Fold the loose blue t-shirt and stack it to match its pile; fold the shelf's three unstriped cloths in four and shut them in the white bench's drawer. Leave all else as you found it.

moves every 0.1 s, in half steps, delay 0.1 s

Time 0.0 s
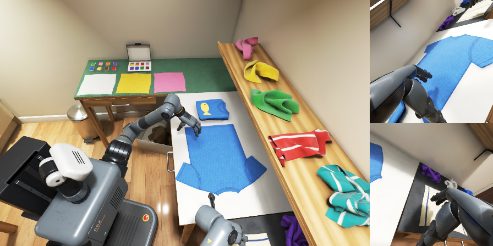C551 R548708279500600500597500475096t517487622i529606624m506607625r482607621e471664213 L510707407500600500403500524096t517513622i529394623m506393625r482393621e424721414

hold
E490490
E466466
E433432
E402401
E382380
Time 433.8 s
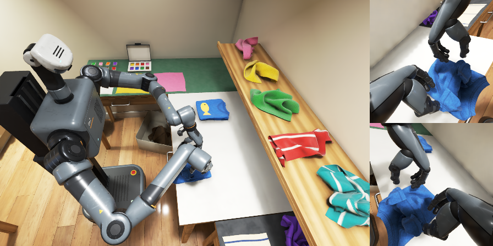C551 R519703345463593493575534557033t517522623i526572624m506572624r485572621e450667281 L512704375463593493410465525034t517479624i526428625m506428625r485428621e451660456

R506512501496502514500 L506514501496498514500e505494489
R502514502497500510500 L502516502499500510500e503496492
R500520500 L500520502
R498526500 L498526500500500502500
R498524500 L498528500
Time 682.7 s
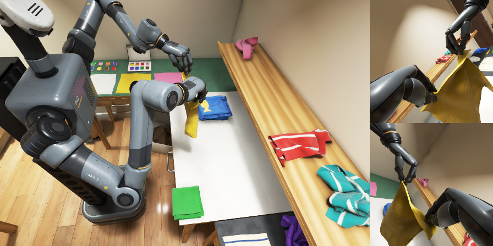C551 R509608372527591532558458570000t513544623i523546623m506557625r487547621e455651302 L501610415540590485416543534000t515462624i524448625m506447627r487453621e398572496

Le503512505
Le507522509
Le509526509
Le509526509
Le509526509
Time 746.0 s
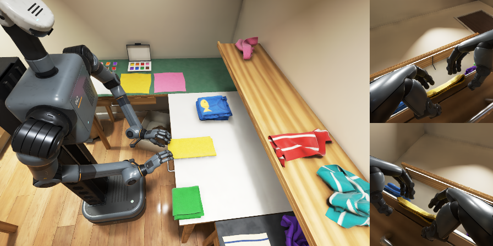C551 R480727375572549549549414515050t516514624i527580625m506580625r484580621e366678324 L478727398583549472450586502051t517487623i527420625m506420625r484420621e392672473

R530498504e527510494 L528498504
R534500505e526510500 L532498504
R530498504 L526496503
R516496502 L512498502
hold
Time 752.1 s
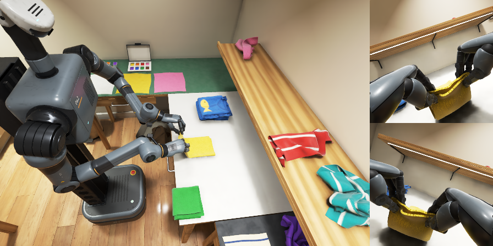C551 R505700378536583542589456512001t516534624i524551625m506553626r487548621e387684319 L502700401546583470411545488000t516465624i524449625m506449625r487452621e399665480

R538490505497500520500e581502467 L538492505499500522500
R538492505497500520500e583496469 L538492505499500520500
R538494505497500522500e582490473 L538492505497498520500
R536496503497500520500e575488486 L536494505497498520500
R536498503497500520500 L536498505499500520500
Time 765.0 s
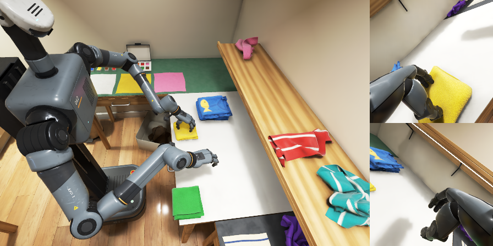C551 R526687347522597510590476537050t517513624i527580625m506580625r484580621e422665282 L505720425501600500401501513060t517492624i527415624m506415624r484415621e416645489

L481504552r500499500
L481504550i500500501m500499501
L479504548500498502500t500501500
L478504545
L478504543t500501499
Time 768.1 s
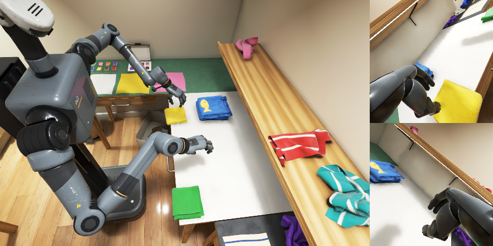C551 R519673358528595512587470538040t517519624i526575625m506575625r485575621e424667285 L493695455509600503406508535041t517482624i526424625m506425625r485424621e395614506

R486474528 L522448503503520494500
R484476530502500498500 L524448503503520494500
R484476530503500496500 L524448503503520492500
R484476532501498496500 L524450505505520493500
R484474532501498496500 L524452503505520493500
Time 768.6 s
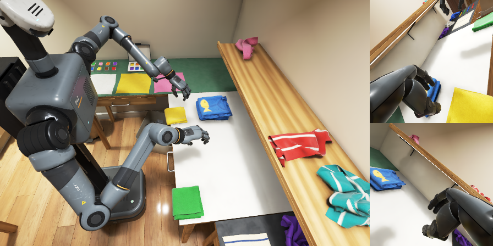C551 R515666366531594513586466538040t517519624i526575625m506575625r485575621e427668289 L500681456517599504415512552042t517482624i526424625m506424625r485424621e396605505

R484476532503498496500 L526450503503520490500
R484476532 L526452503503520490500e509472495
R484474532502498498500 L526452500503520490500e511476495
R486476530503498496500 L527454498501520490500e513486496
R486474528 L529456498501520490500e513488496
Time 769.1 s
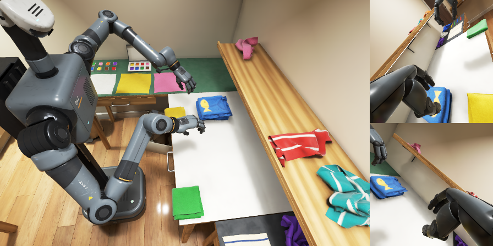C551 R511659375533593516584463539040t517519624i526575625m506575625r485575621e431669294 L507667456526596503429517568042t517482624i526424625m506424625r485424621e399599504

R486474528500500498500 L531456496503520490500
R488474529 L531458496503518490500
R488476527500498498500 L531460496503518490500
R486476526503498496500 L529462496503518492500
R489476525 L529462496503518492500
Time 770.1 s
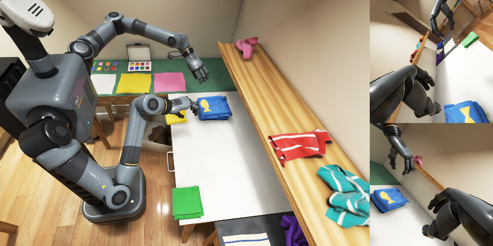C551 R504646389537591518582459539040t517519624i526575625m506575625r485575621e441667306 L524646454542591496459523588042t517482624i526424625m506424625r485424621e411601501

R492484517 L523476495501512494500
R494486515502498498500e513492508 L523478497501510494500
R494490511 L517484496501508496500
R497494506 L508494499
R498498502500500500500
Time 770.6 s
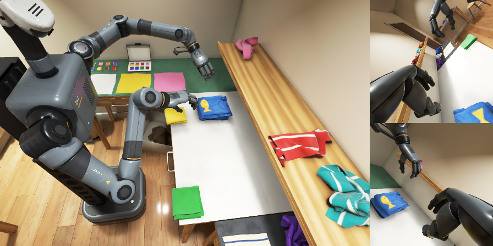C551 R503642393538590519581457540040t517519624i526575625m506575625r485575621e444666308 L530641453545589493469523592042t517482624i526424625m506424625r485424621e417602499

L498498500
hold
R500498498 L500498500e498490500
R500490498e500490500 L500490500e500484500
R500480500e500480500 L500480500e498478500
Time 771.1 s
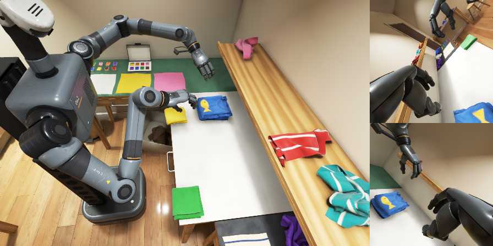C551 R502641393538591518581458539040t517519624i526575625m506575625r485575621e443665308 L530640453545589493469524592042t517482624i526424625m506424625r485424621e416601499

R500468500e500468500 L498468500e500468500
R498458500e502460502 L498458500e500460500
R498450500e505456505 L500450500e500458500
R500450500e505456505 L500452500e500458500
R500458500e502458500 L500458500e500460500
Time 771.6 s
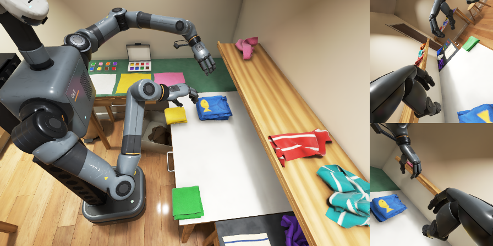C551 R502630393538591519581457539040t517519624i526575625m506575625r485575621e444655309 L530629453545589493469524592042t517482624i526424625m506424625r485424621e416590499

R500462500e500460500 L500462500e500460500
R500460500e500460500 L500460500e500460500
R500458500e500460500 L500458500e500460500
R500460500e498460500 L500460500e500460500
R500460500e498460500 L498462498e500460500
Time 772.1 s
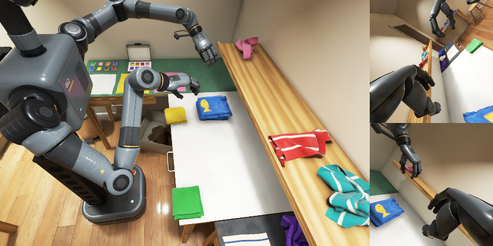C551 R502619394538591519581457539040t517519624i526575625m506575625r485575621e444643309 L530618453545589493469523592042t517482624i526424625m506424625r485424621e416579499

R500460500e500458500 L500460498e498458500
R500460498e500460500 L500458500e500458500
R500460498e500460500 L500458500e500460500
R498460500e500460500 L500460500e498462500
R498460500e500460500 L500462500e500462500
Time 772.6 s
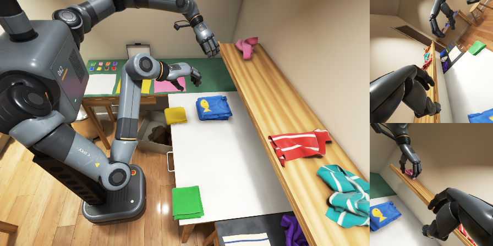C551 R503608393538591518581458539040t517519624i526575625m506575625r485575621e444632309 L530607453545589493469523592042t517482624i526424625m506424625r485424621e416568499

R500460500e500460500 L498462500e498460500
R500460500e500460500 L498460500e498460500
R500460500e500460500 L500460500e500460500
R500466500e496462497 L500466500e500462500
R500474500e493466495 L500474500e500464500
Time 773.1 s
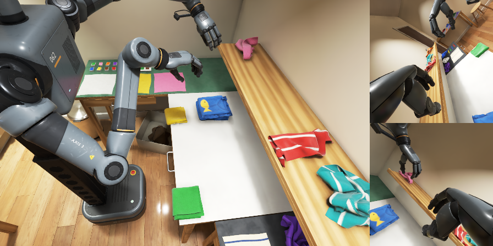C551 R502597394538590519581457539040t517519624i526575625m506575625r485575621e444621309 L530596453545589493469523592042t517482624i526424625m506424625r485424621e416557499

R500486500e495478495 L500484500
Re498494500
hold
R500498500
L500498500
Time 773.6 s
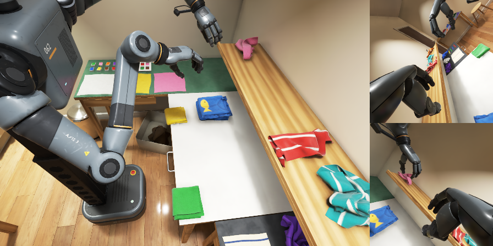C551 R503595394538591518581458539040t517519624i526575625m506575625r485575621e443619308 L530594453545589493469523592042t517482624i526424625m506424625r485424621e416554499

hold
B502500501
B509500505
B518500511
B528500518
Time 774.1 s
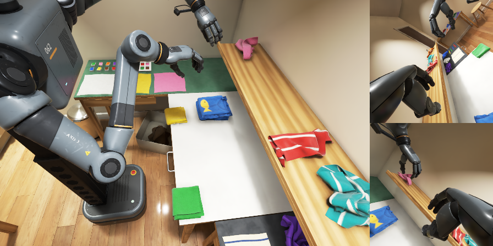C551 R504594394539590519581457540040t517519624i526575625m506575625r485575621e448619310 L530593454546589493468523592042t517482624i526424625m506424625r485424621e419554500

B538501524
L511506506500500500500 B546501529
B551502531
R501500504 B556502532
B559502533
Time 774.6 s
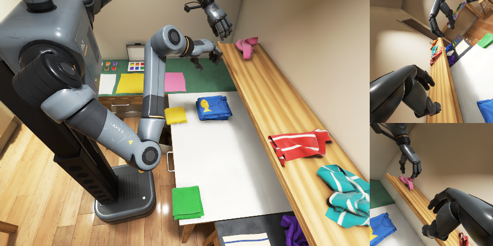C551 R526594413536590523577457548040t517519624i526575625m506575625r485575621e480619324 L546593475546589498459523588042t517482624i526424625m506424625r485424621e430554509

B560502533
B559502534
B557502532
B552502529
B546501525
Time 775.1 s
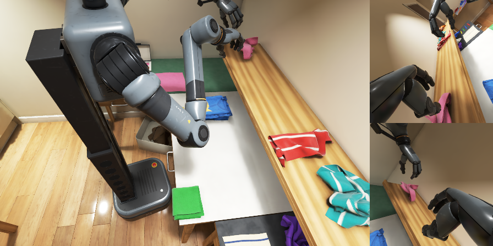C551 R552595439533591527570458557040t517519624i526575625m506575625r485575621e517619344 L565594503546589504448523582042t517482624i526424625m506424625r485424621e444554522

B538501520
B529501516
R494496493 L494494493 B519501511
B510500504
hold
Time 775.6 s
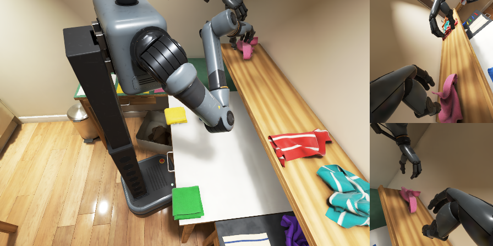C551 R564595454531591529566458562040t517519624i526575625m506575625r485575621e532619355 L572594519545589506443523579042t517482624i526424625m506424625r485424621e450554529

hold
hold
hold
hold
L509504500501504498500t500498500i500502500m500501500r500501500
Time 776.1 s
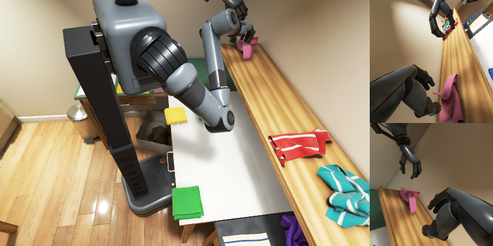C551 R563594453531590529566457562040t517519624i526575625m506575625r485575621e532619355 L572593518546589507443523579042t517482624i526424625m506424625r485424621e450554529

L513504495503508497500t500496500i500503500r500503500
L517504492504510495500t501486498i499508499m500504499
L519504493504512495500t500497500i500502500m500501500
L519508493504512495500t500502500m500502500
L523512493505514494500
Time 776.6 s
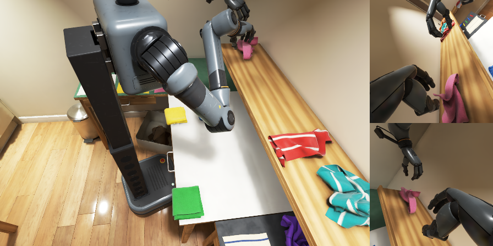C551 R563594454531590529566457562040t517519624i526575625m506575625r485575621e532619355 L576594517549587505451522584030t517474623i526429625m506426624r485427621e455557528

L525514494505516494500
L525516494505516494500i500499500
L525516494506516492500
L528518493506516492500
L528520493508516493500
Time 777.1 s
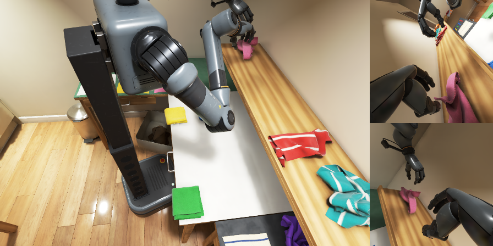C551 R563594454531591529566457562040t517519624i526575625m506575625r485575621e532619355 L583599515555583502466521592036t517480624i526427625m506427624r485427621e465563525

L527520495508518493500
L528522497508518493500
L528524497506516492500
L529522496505514494500
L528524497504510495500
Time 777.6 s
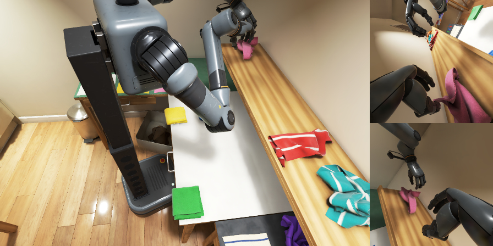C551 R563594454531591529566457562040t517519624i526575625m506575625r485575621e532619355 L591605514561579497483517597036t517480624i526427625m506427624r485427621e476568520

L526526497
L524526496
L523526498
L522528499
L520526500
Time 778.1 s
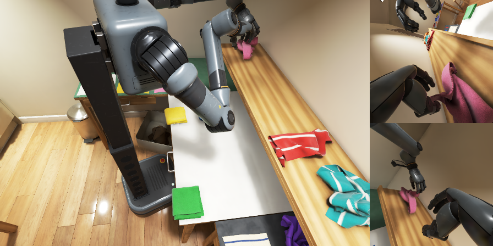C551 R563594454531590529566457562040t517519624i526575625m506575625r485575621e532619355 L598612513562578496486516598036t517480624i526427625m506427624r485427621e485571513

L520524500
L518522499
L514518498
L507510499
hold
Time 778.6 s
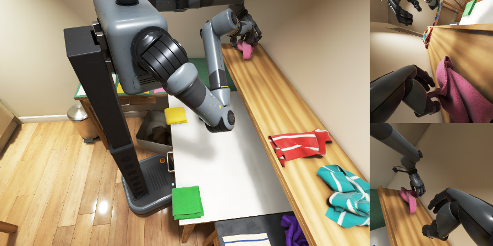C551 R564594454531591529566457562040t517519624i526575625m506575625r485575621e532619355 L603619513562578496486516598036t517480624i526427625m506427624r485427621e492571506

hold
hold
hold
hold
hold
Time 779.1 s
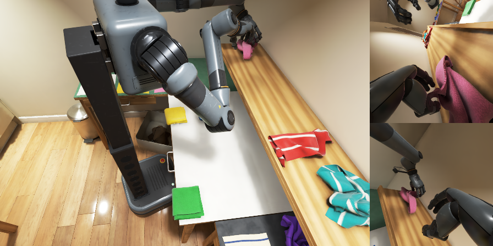C551 R563594454531591529566457562040t517519624i526575625m506575625r485575621e532619355 L603619513562578496486516598036t517480624i526427625m506427624r485427621e492571506

hold
hold
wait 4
Lt500496500i500505500m500504500r500504500
Lt500495500i499506500m500505500r500505500
Lm500505500r500505500
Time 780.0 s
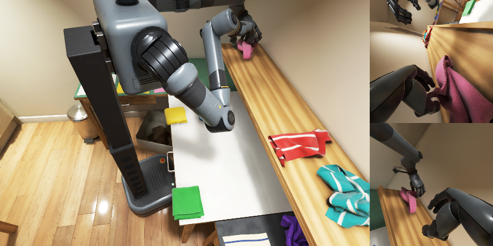C551 R563594454531591529566457562040t517519624i526575625m506575625r485575621e532619355 L603619513562578497486516598030t517477624i526431625m506430624r485430621e492571506

Lt500496500i499506500m500505500r500505500
Lt500496500i499506500m500505500r500505500
Lt500496500i499506500m500505500r500505500
Lt500496500i499506500m500505500r500505500
Lt500496500i499506500m500505500r500505500
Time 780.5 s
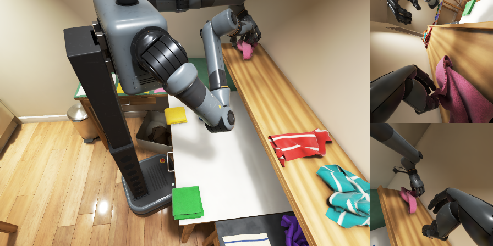C551 R563594454531591529566457562040t517519624i526575625m506575625r485575621e532619355 L603619513562578497486516598016t517471624i525439625m506438625r486437621e492571506

Lt500495500i499507500m500505500r500505500
Lt500495500i499507499m500505500r500506500
Lt500495500i499507499m500505500r501506500
Lt500495500i499506499m500505500r501506500
Lt500495500i500505500m500505500r501506500
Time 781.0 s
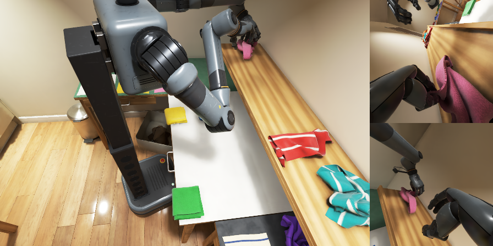C551 R563594454531591529566457562040t517519624i526575625m506575625r485575621e532619355 L603619513562578497486516598002t517465624i524448625m506445625r487446621e492571506

Lt500494500i500505499m500505500r501506500
Lt500492499m500506500r500505500
Lt500493498m500501499
Lt502478492i499513495m500506497
Lt504464484i498521490m500510494
Lt506458478i498525487m500513493
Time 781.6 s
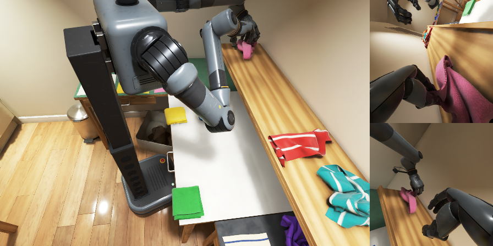C551 R563594454531591529566457562040t517519624i526575625m506575625r485575621e532619355 L603619513562578497486516598000t517464625i524449625m506449625r487452621e492571506

Li498525487
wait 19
L501500498
hold
hold
L497492501498496504500
L495484502497492505500e484490519
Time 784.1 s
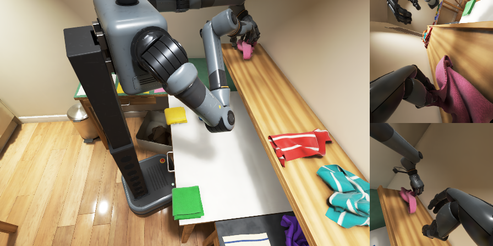C551 R563594454531591529566457562040t517519624i526575625m506575625r485575621e532619355 L603619513562579497485516598000t516462624i524450625m506450625r487452621e492571506

L493482506498488508500
L491478505495486511500
L492476503495484511500
L492474503494482513500
L492472503494482513500
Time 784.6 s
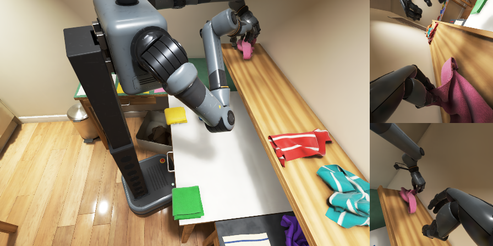C551 R563594454531591529566457562040t517519624i526575625m506575625r485575621e532619355 L601613514554584501471517594000t516462624i524450625m506450625r487452621e487568512

L489472504494482513500
L489474504493480515500
L489474504491478514500
L488474503490478508500
L485476504488478508500e472478522
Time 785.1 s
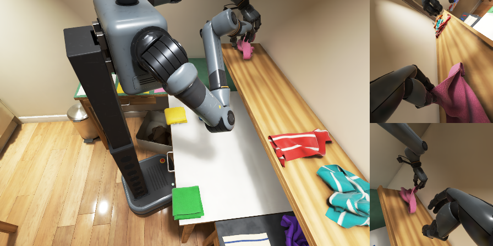C551 R563594454531591529566457562040t517519624i526575625m506575625r485575621e532619355 L598606515543590504451519585000t516462624i524450625m506450625r487452621e481563517

L485476504488478508500
L486476502486478507500
L486478502487478505500
L488478503489478506500
L488480503489480506500
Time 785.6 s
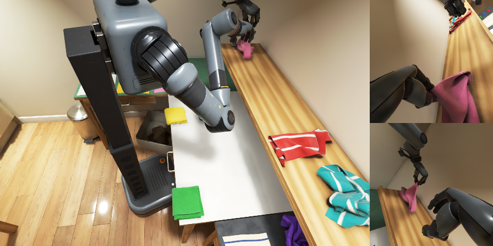C551 R563594454531591529566457562040t517519624i526575625m506575625r485575621e532619355 L593599516536593502433525570000t516462624i524450625m506450625r487452621e474557521

L486482502489482506500
L487486500489482504500
L489486499491484505500
L490488502491486505500
L493490501494490504500
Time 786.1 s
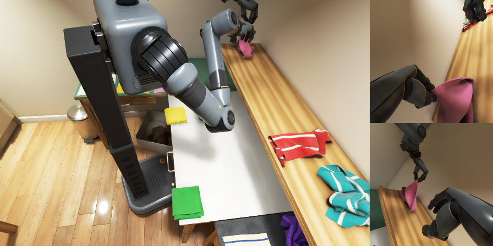C551 R563594454531591529566457562040t517519624i526575625m506575625r485575621e532619355 L590595517532595498421527555000t516461624i524450625m506450625r487452621e469554523

L496494500497494501500
L498498499
hold
hold
hold
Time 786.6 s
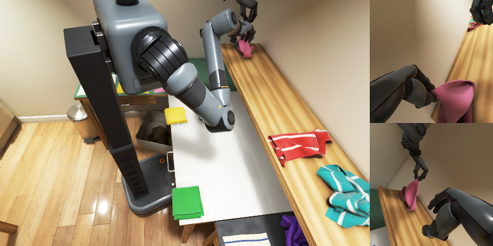C551 R563594454531591529566457562040t517519624i526575625m506575625r485575621e532619355 L589594517531595497419528552000t516461624i524450625m506450625r487452621e468553524

L498492499497498501500
L497482497495496502500
L496476494495494502500e494478499
L495474491493492501500e491476500
L493472490493492501500e490486502
L493472490493492501500e490486502
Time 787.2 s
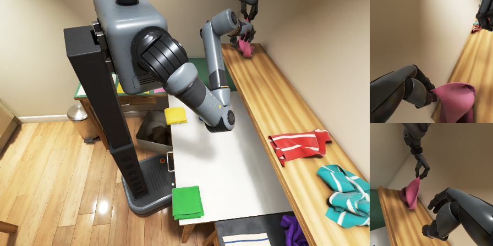C551 R563594454531591529566457562040t517519624i526575625m506575625r485575621e532619355 L588589515530595494416529546000t515461624i524450625m506450625r487452621e466549524

L494468489491490500500e490482502
L495468487490490502500e488484501
L495468487493492501500
L494470484496494498500
L494470484496494498500
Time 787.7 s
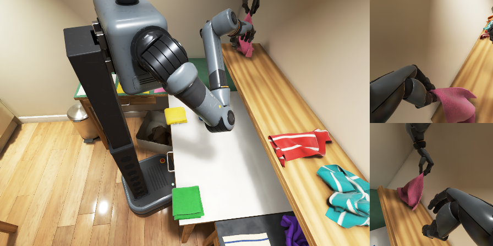C551 R563594454531591529566458562040t517519624i526575625m506575625r485575621e532618355 L587581512530595490412532537000t515461624i524450625m506450625r487452621e463545524

L494470484496492498500
L497474483498494499500
L496476485498494499500
L497480488498494499500
L498484490498496499500
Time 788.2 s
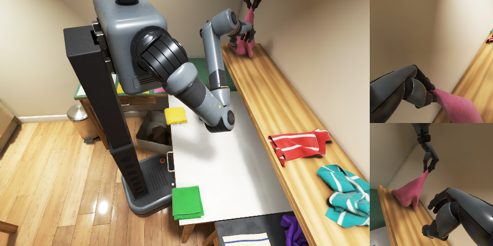C551 R563594454531591529566458562040t517519624i526575625m506575625r485575621e532618355 L586573508532594490411533530000t515461624i524450625m506450625r487452621e460541524

L499492493
L499498497
hold
hold
hold
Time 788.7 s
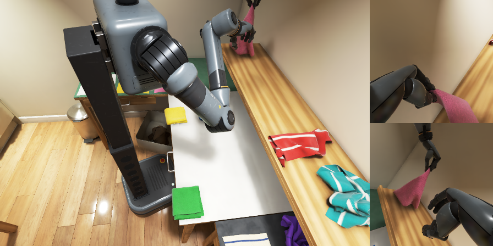C551 R563594454531591529566457562040t517519624i526575625m506575625r485575621e532618355 L586572506532594489411534529000t515461624i524450625m506450625r487452621e460541524

hold
hold
hold
hold
hold
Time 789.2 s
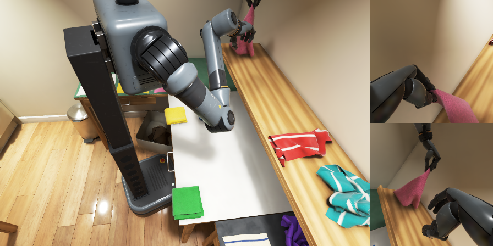C551 R563594454531591529566457562040t517519624i526575625m506575625r485575621e532618355 L586572506532594489411534529000t515461624i524450625m506449625r487452621e460541524

hold
hold
hold
hold
hold
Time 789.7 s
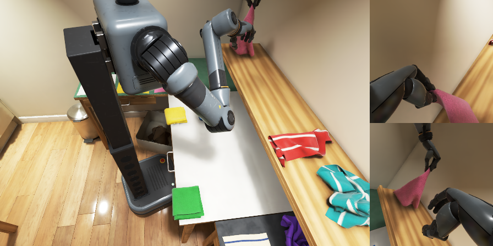C551 R563594454531591529566457562040t517519624i526575625m506575625r485575621e532618355 L586572506532594489411534529000t515461624i524450625m506449625r487452621e460541524

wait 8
R502500490503500503500 L500492496501502498500
R504502482506502507500 L497482492501506498500
R507504475507502508500 L496476489503508499500
R507504470509502509500 L495474487503508499500
R508504468510502511500 L497472483503510499500
